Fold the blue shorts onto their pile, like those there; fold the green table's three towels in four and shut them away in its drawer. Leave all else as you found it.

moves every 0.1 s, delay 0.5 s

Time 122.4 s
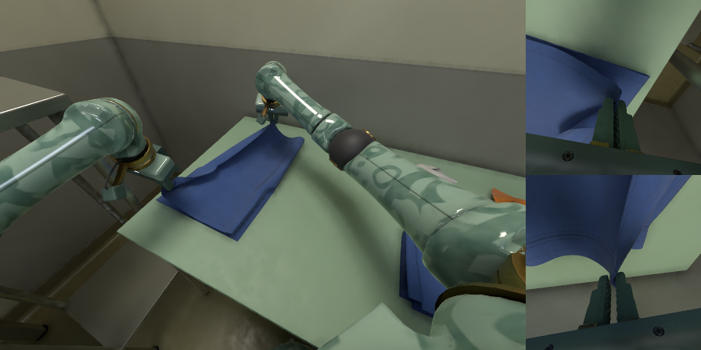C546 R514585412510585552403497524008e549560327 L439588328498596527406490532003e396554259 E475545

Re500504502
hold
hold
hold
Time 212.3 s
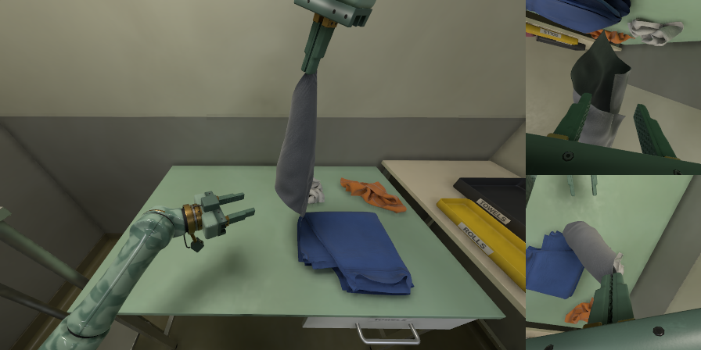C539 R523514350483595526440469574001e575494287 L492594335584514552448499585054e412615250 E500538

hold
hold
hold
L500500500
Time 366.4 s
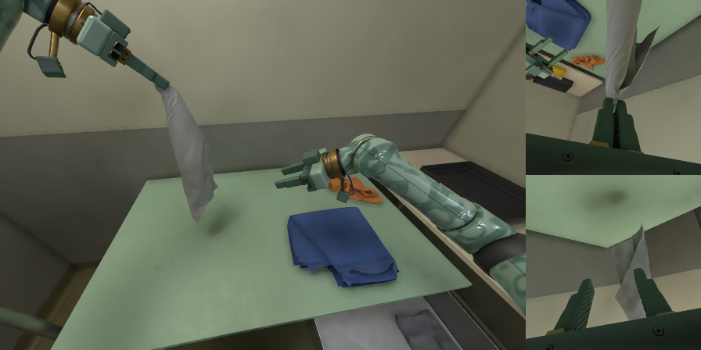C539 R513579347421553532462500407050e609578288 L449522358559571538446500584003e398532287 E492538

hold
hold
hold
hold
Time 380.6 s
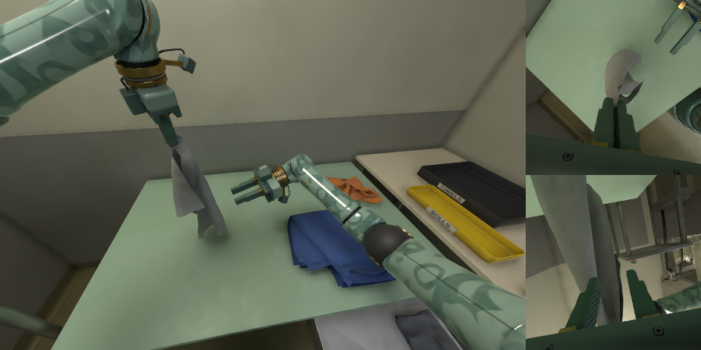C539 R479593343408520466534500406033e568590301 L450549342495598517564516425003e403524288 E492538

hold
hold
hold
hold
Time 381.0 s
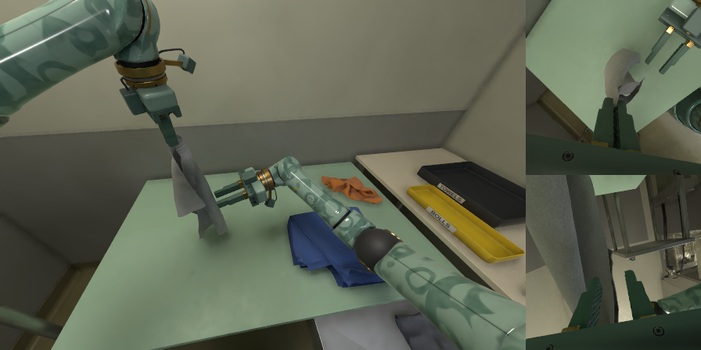C539 R468591338408518466535500406029e563592300 L450549342495598517564516425003e403524288 E492538

R494501497
R487502494
R483502493
R483502493
R484502493
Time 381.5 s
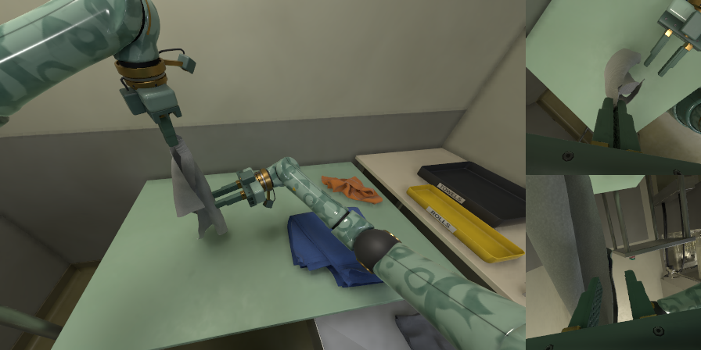C539 R468590337408517466534500406029e562592299 L450549342495598517564516425003e403524288 E492538

R486501494
R491500496500500500500
hold
hold
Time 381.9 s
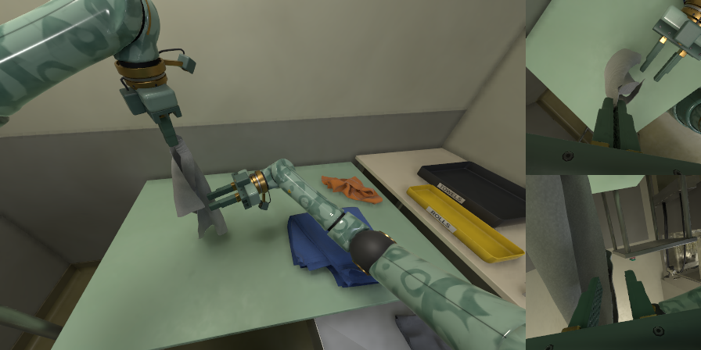C539 R462591336408517466534500406029e558593299 L450549342495598517564516425003e403524288 E492538

hold
hold
R500500499500500500496
hold
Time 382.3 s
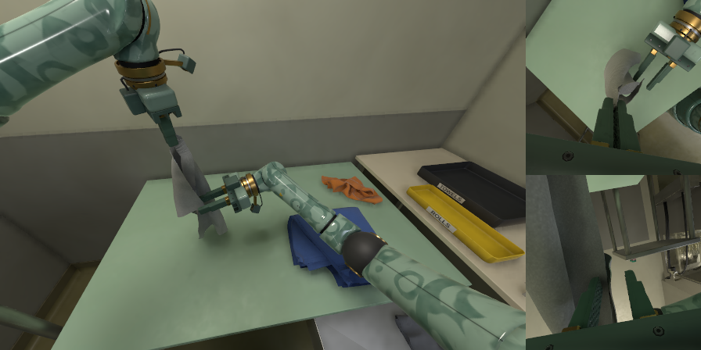C539 R457592334408517466535500406029e555593299 L450549342495598517564516425003e403524288 E492538

R501499500500500500495
R501499500
hold
R500500499500500500496
hold
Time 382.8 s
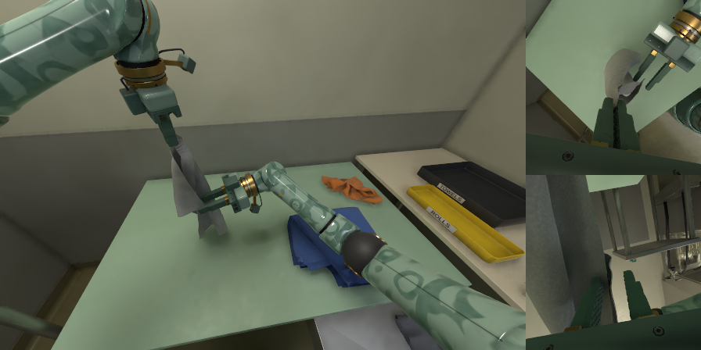C539 R457592334408517466535500406025e555593298 L450549342495598517564516425003e403524288 E492538

R500499499500500500496
hold
R500499500500500500497
hold
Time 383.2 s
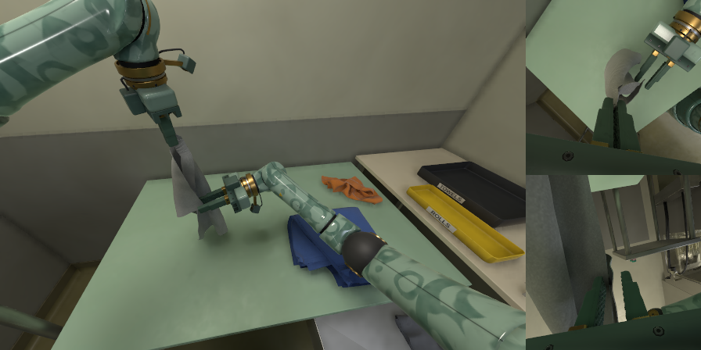C539 R458592334408517466535500406020e555593299 L450549342495598517564516425003e403524288 E492538

R500500499500500500497
R500500499
R500500499500500500497
hold
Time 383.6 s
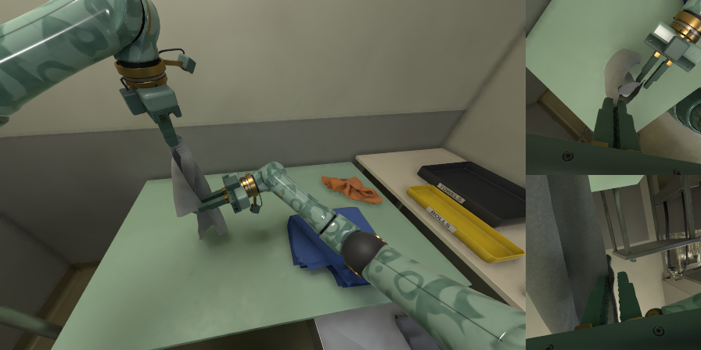C539 R457592334408517466535500406012e556593298 L450549342495598517564516425003e403524288 E492538

hold
hold
hold
R500499500500500500505
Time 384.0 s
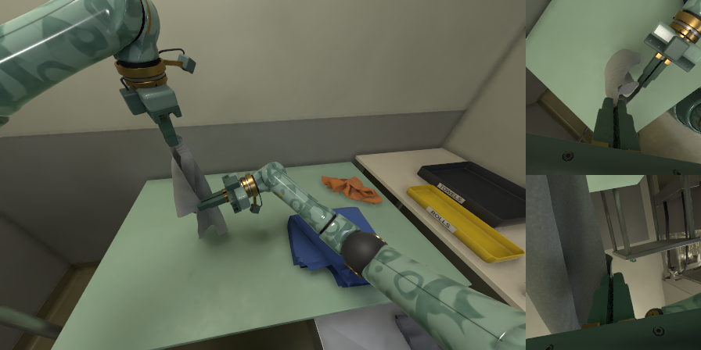C539 R457592334408517466535500406001e555593298 L450549342495598517564516425003e403524288 E492538

hold
hold
hold
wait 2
R503498497502500497500 L498498497500493499500
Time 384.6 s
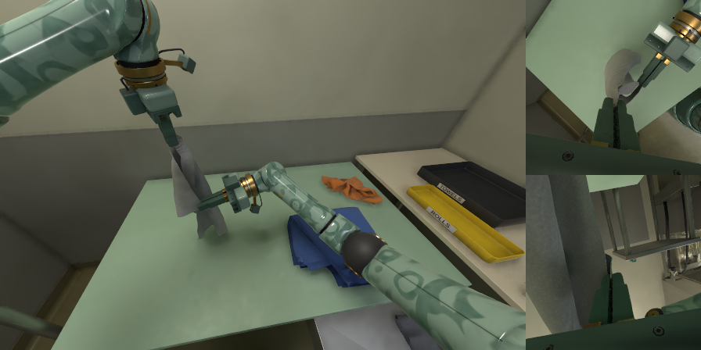C539 R457592334408517466535500406001e555593299 L450549342495598517564516425003e403524288 E492538

R505496496503501494500 L497496494501486497500
R506495495504502493500e515494506 L496495492502483497500
R506495494504502494500 L496496492502483497500
R506494494504502494500 L496496493501482496500
R506494495503502494500 L495496494501482496500
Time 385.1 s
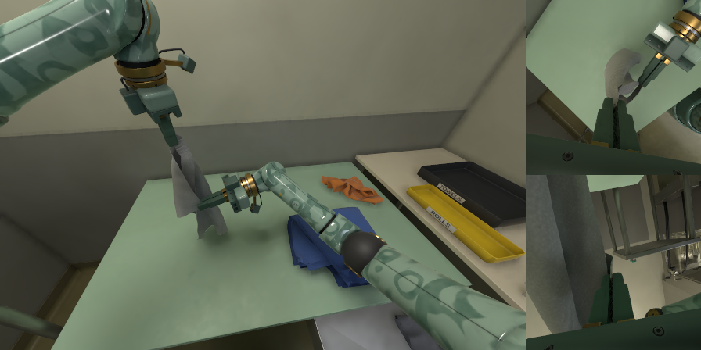C539 R457592334408518466535500406001e555593299 L450549342495598517565516426003e403524288 E492538

R506494495503502493500 L496496493501483496500
R506493496504501493500 L496496492502483497500
R506493496504501493500 L496496493502483497500
R506493496504502493500 L496497493501482496500
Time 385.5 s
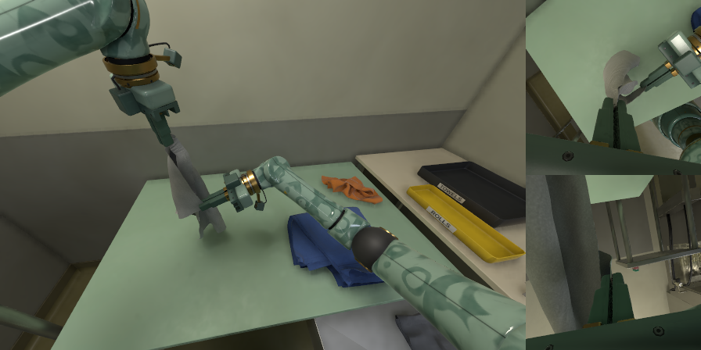C539 R460589331409530470532502405001e562591301 L448547339496598518584513448003e400520284 E492538

R507492496504502493500 L496497493501482496500
R507492496504502493500 L497497492501482496500
R507492496503502494500 L496498492501483497500
R507492496504502494500 L496499492501483497500
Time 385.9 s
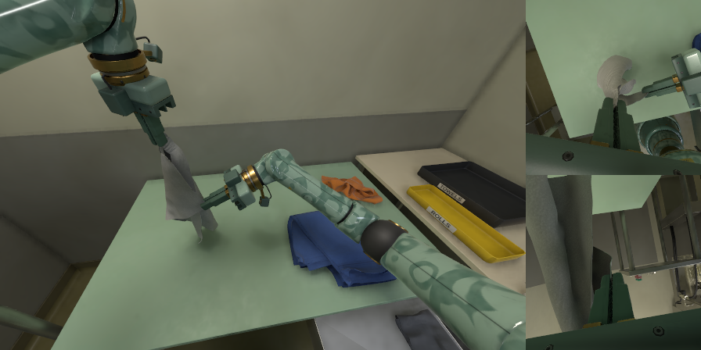C539 R462587330412539474530503405001e566588302 L447546336496598519594510468003e397518282 E492538

R507491496504502493500 L497499493500483496500
R508490497503502493500 L497499493499484495500
R508490496502502493500 L496500492498484495500
R509489497503502494500 L497499492498484495500
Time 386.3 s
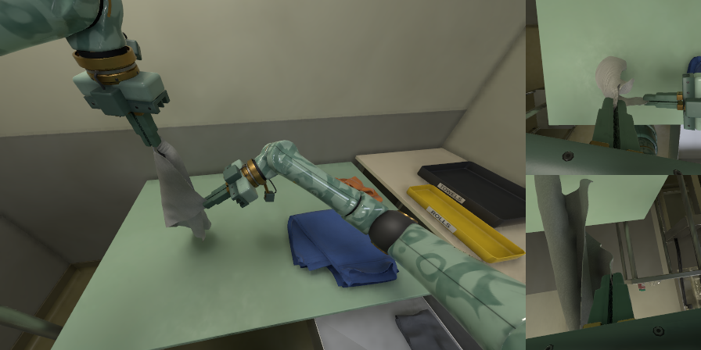C539 R465584328416549479527506404001e569583305 L445545333497598519600504494003e395515278 E492538

R509488497503502494500 L497499492498484496500
R509488497503502493500 L497499492498484496500
R510488497503502493500 L497500492498484495500
R510488497503502494500 L497499492499484495500
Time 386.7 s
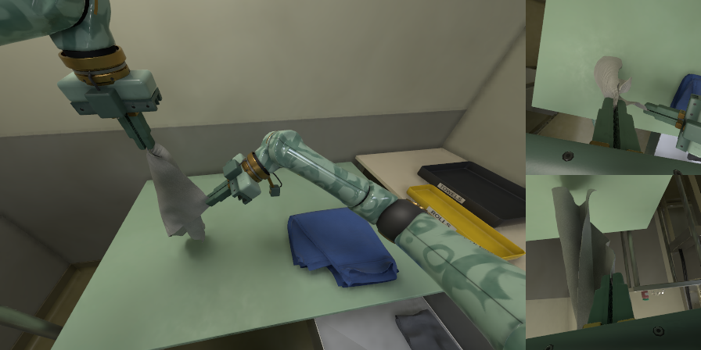C539 R469580327421559485524508403001e573575308 L443545330499598518598498521003e392512274 E492538

R509487497503502494500 L497500492498484495500
R509487497503502493500 L497500492498484496500
R508487498503503493500 L497499492498484496500
R507487497503503494500 L497499492498484495500
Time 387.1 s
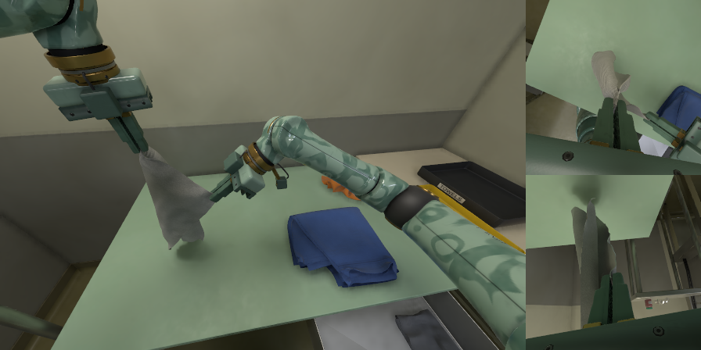C539 R472576326426566489522510403001e575570310 L442545327501599515591493541003e390511272 E492538

R506487497503502494500 L498499492498484495500
R506487497503502493500 L498499492498484495500
R505487497502503493500 L498500492499484494500
R504488496502503493500 L498500493499485493500
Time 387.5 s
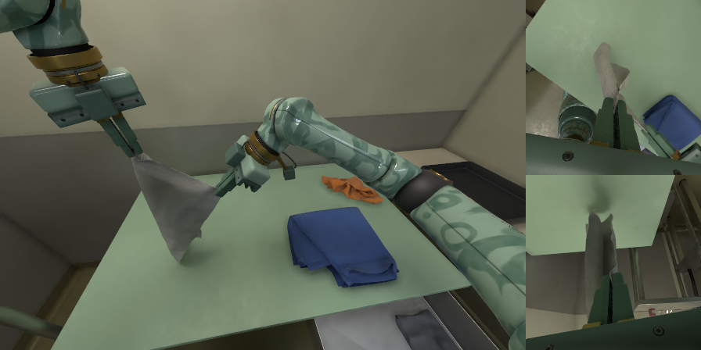C539 R476570324432573495520512403001e577561312 L441545324504599513578489562003e388510269 E492538

R503488496503502493500 L498500493499486492500
R503487496503502494500 L498500493499486492500
R504487496502503494500 L498500493500485492500
R504487496502503494500 L499500493500486492500
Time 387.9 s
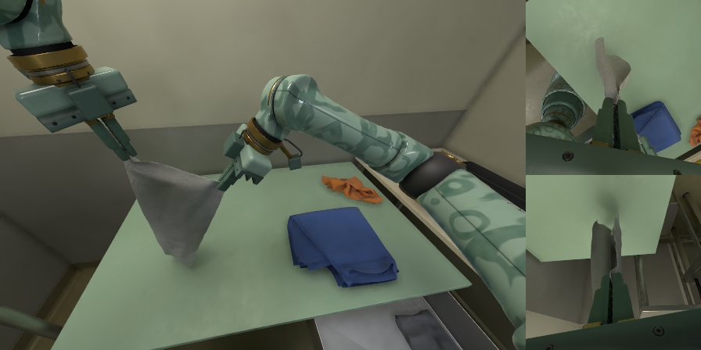C539 R479564323440580501517514402001e577550314 L439545321510599512557485580003e384509264 E492538

R503487497503502493500 L499500493499486492500
R503487497503502493500 L499500493499486493500
R503487496502503493500 L498500493499485493500
R503486496502503494500 L499501493500485492500
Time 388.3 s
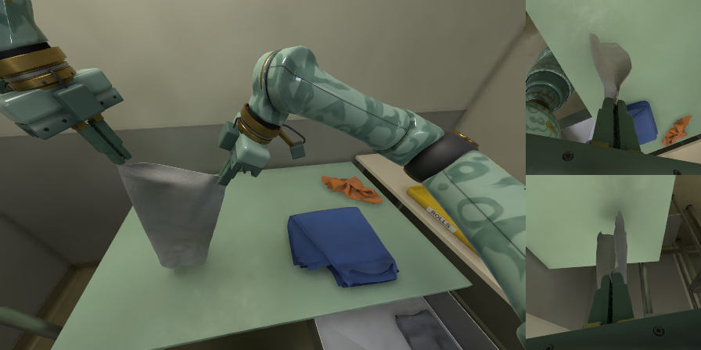C539 R480560322447585505515516402001e575543314 L439545318517598513540481590003e381510260 E492538

R502487496503503494500 L499501493500486492500
R502487496503502493500 L499501494499486492500
R501487496502502493500 L499500494499486492500
R501488497502503494500 L499500494499487493500
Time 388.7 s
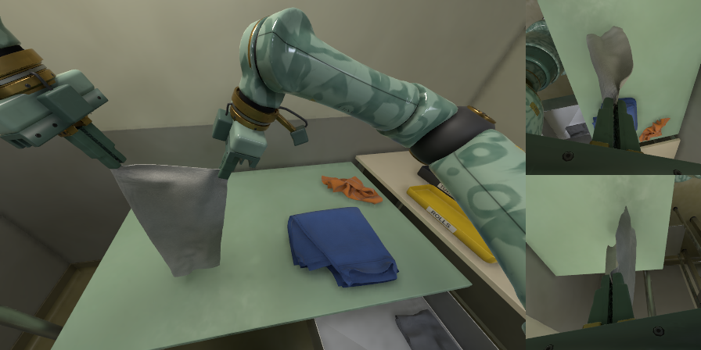C539 R481554321456589510513517402001e573533314 L438545316525595517517478596003e377512255 E492538

R501492498 L499500496500492496500
hold
L501500500500499500500
hold
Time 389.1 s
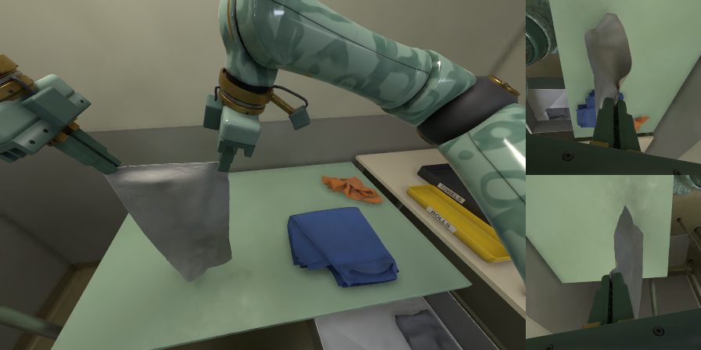C539 R482548319467593515512520403001e568521312 L437546313533592523491479597003e372516249 E492538

hold
hold
hold
hold
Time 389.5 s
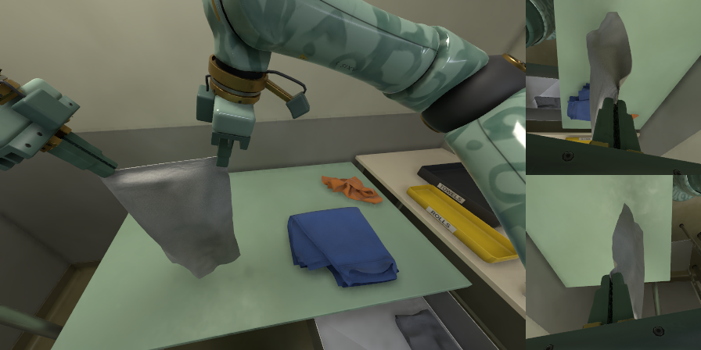C539 R482546318470594516510520403001e567517311 L437546312535590525483480596003e371517247 E492538

hold
hold
hold
hold
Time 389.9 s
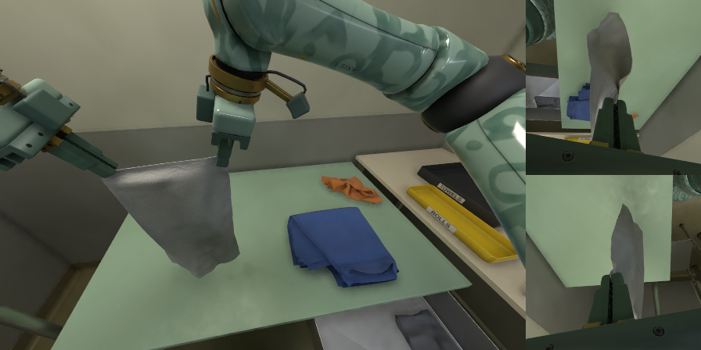C539 R482546318470594516510520403001e567518311 L437546312535590525482480596003e371517247 E492538

hold
hold
hold
hold
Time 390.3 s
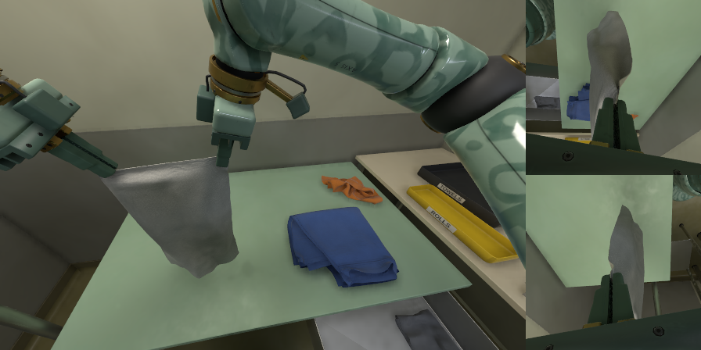C539 R482546318470594516510520403001e567518311 L437546312535590525483480596003e371517247 E492538

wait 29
R504507490501500498500 L505507491500500503500e500496496
R508514482502500495500 L509514482501499506500
R509517481503500494500 L510516481501499508500
R507517484503500495500 L509516485500499508500
R505517490502500495500 L506517491500499507500
R504516495501501495500 L504517495500500507500
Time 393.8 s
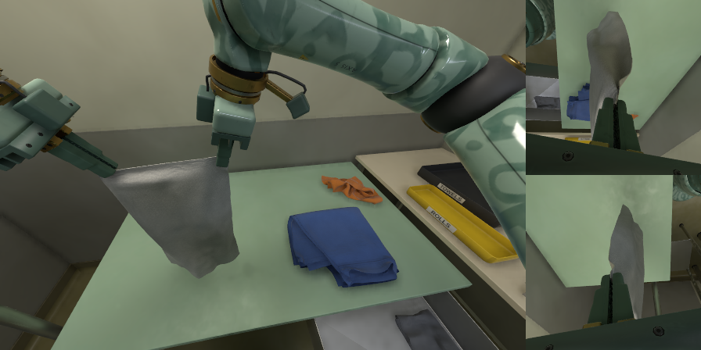C539 R482547318470594516510520403001e567518311 L437547312534590525483480596003e371517247 E492538

R501515501 L502516500499500504500
R499515506499500498500 L500515505498500501500
R498515512498500499500 L498515512498500500500
R498515518498500500500e498521507 L497514518498500500500
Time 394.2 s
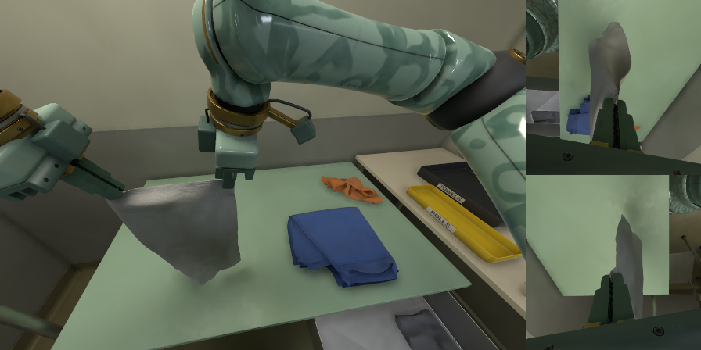C539 R485554311477595521512524404001e568516310 L441554305523593527484477596003e371515246 E492538

R497514521498500500500e498521507 L496514522498500500500
R497514523498500500500 L496513523498500500500
R496514523498500500500 L496514523498499499500
R496513523498500500500 L496513522499499499500
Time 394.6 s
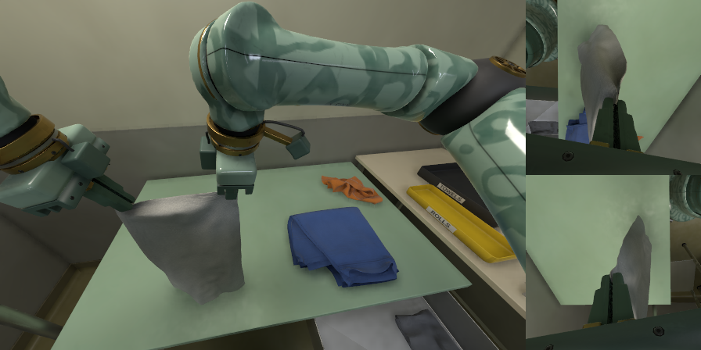C539 R485561312482596520513522403001e566518311 L442561306519595525485478596003e372516249 E492538

R497513521 L497514521
R497514520 L497514520500500500500
R497514520 L497514520
R497514520 L497513520
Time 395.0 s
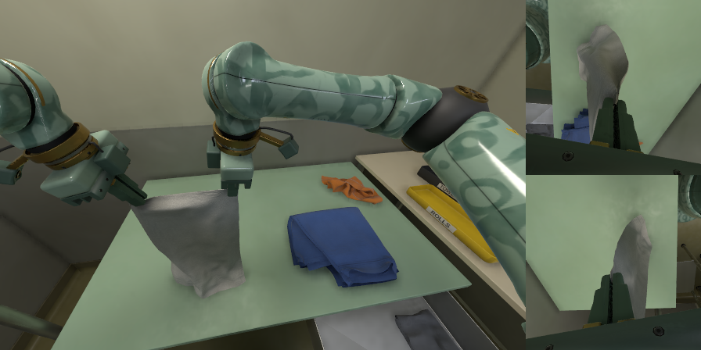C539 R484567321482597516513519403001e565526313 L440567315519596521485481597003e374518255 E492538

R497514521 L497513521
R497514521 L497514521
R497513520 L497514521e507505512
R497513521 L496514521
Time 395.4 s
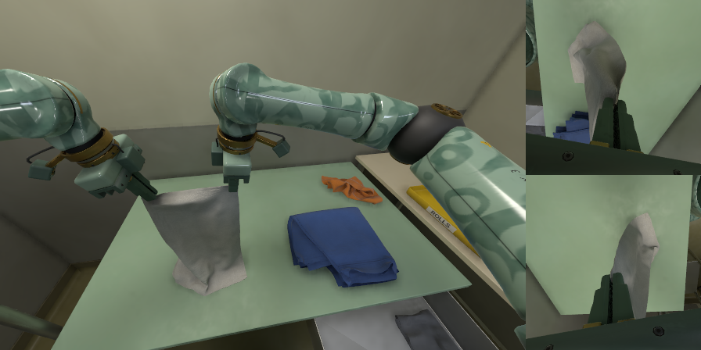C539 R483573331482597514513517402001e563533315 L439573324520596520484483597003e376521261 E492538

R496514521 L496514521
R496514521 L496514520
R497514521 L497514520
R497514520 L497514520
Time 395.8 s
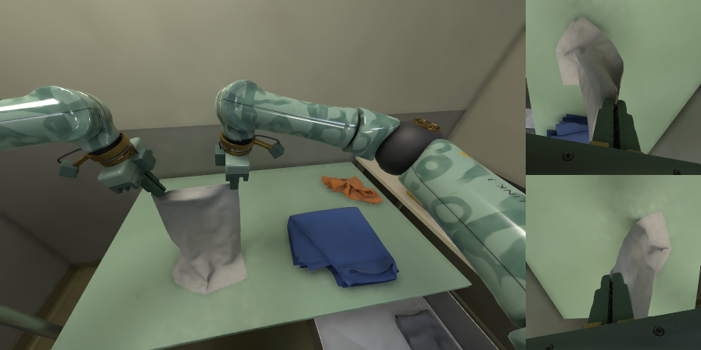C539 R482580341482597514513517402001e560540316 L437580335520596520484483597003e380525268 E492538

R497514519502500500500 L497514520502500501500
R497514519504500501500 L497514520504500501500
R497514520505500501500 L497514520504500501500
R497514520504500501500 L497514519504500501500
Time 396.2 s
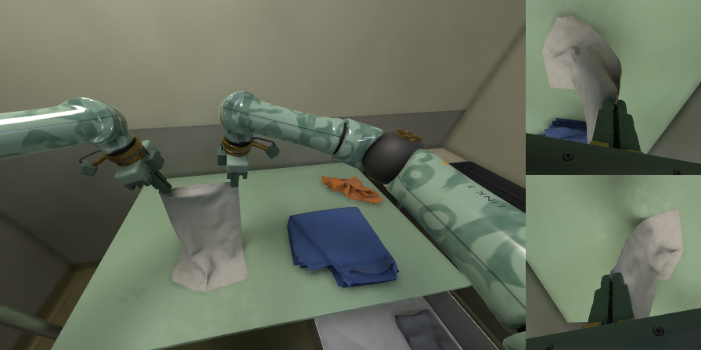C539 R480586349482597514513517402001e557544316 L436586343520596520484483597003e382527272 E492538

R497514519504500501500 L497514519504500501500
R497514519505500501500 L497514519505500501500
R497514518505500501500 L497514518505499501500
R497514518504500501500 L497514518504499500500e508508508
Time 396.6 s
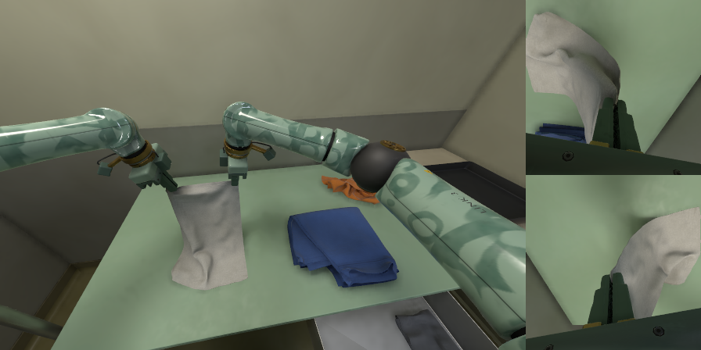C539 R479593359482597518513521403001e552549315 L435593353519595523485479597003e387533278 E492538

R497514519504500501500 L497514519504500500500
R497513518504500501500 L497514518504500501500
R498508511 L498509511
hold
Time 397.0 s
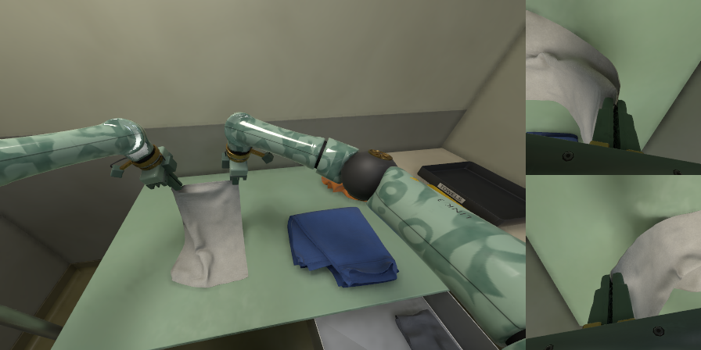C539 R478599366481595523513526404001e549552315 L434599360518594528485474595003e389536280 E492538

L500498499501500500500
hold
hold
hold
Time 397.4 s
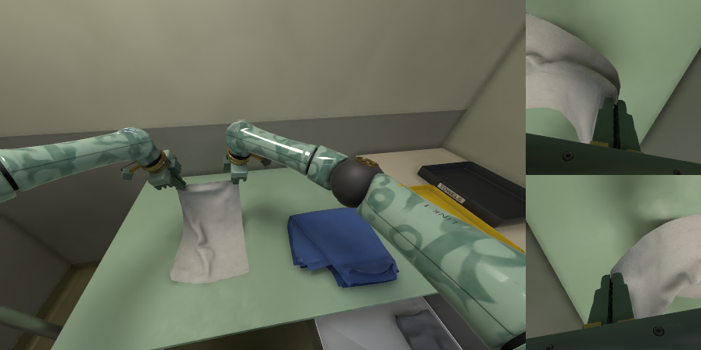C539 R477605374480594527513530406001e544556313 L433605368518593533485470594003e393541284 E492538

hold
hold
hold
L501500500e498514499
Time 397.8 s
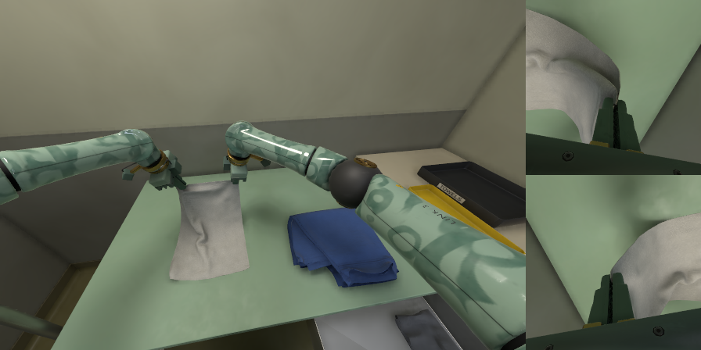C539 R477605374480594528512531406001e544556313 L432605368518592534485469594003e393541284 E492538

Le498525499
Le498529497
Le500527498
L500499499e502528498
L501499500e505528499
Le508528499
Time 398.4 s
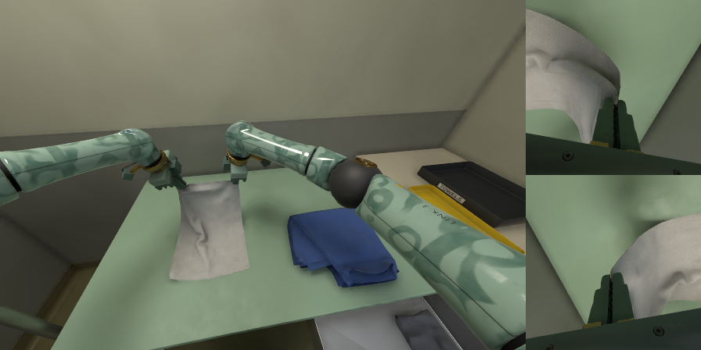C539 R477605374480594528512531406001e544556313 L433605368518593533485469594003e392546284 E492538

Le510528500
L501499500e512527500
Le514527500
Le516525500
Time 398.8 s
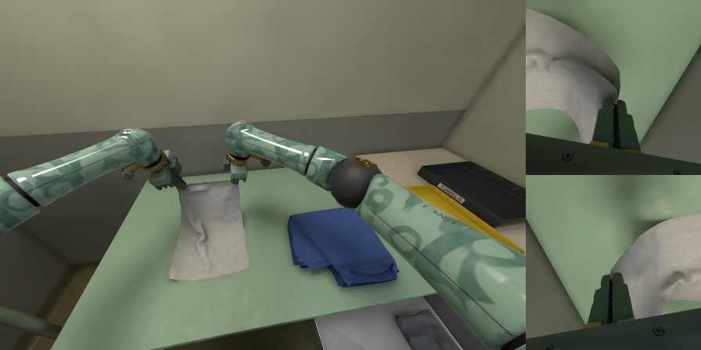C539 R477605374480594528512531406001e544556313 L432605368518593533485469594003e393558283 E492538

Le519525501
Le523524502
L501499500501500501500e526523502
L501498500e528521503
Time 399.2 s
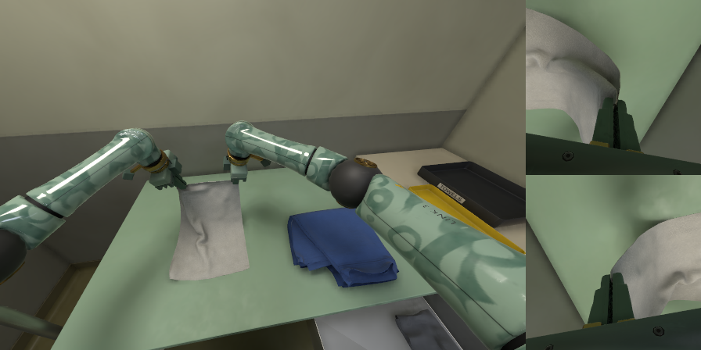C539 R477605374480594528512531406001e544556313 L433605368518593533485469594003e398570283 E492538

Le530518504
Le525513503
hold
hold
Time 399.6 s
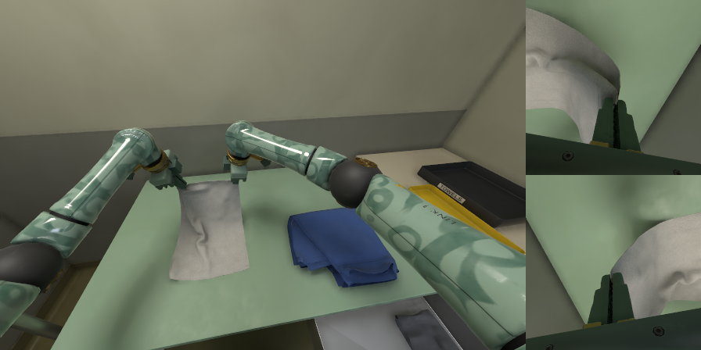C539 R477605374480594528512531406001e544556313 L432605368518592533485469594003e408580283 E492538

L500499500500500500500
hold
hold
hold
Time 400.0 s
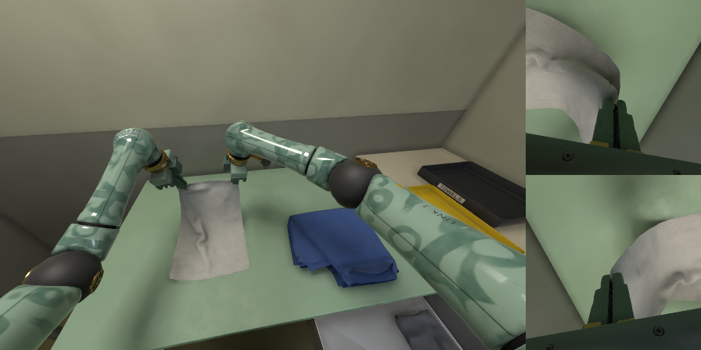C539 R477605374480594528512531406001e544556313 L433605368518592534485469594003e416585284 E492538

hold
R505505492500501500500 L505504491499500500500
R509511484499501499500 L509510483498500499500
R510513479498500499500 L510513479498500499500
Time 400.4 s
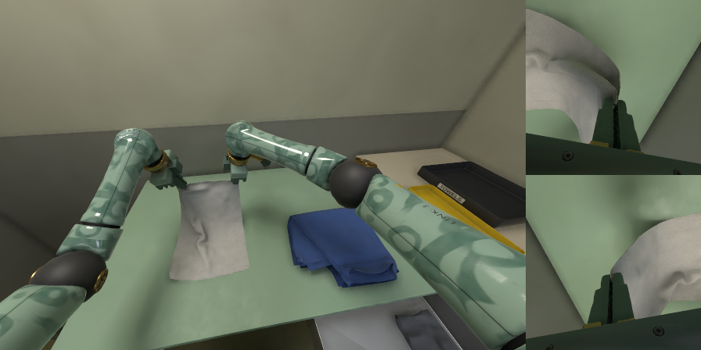C539 R477605374480594528512531406001e544556313 L432605368518593533485469594003e417585284 E492538

R508512478498500500500 L509512478498501500500
R506513477 L506513476499501500500
R505513476501500500500 L505513476501500500500
R504513475503500500500 L504513475503500500500e497522477
R504512474503500501500 L504513474503500500500e498522476
